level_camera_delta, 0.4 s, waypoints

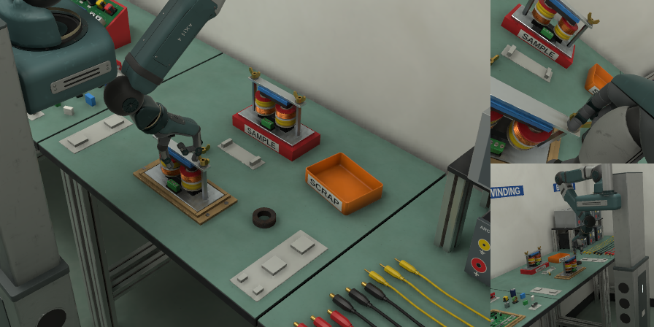R -141 1000 1265, 0 100 0, 89 0 45, 25, tips 15 19 124, 14 75 125, 6 43 74. Base. Camera 1136, 0 62 78, 100 1 0

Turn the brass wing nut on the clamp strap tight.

R529501509500498500499t500501500i501497500m500500499 B500500500
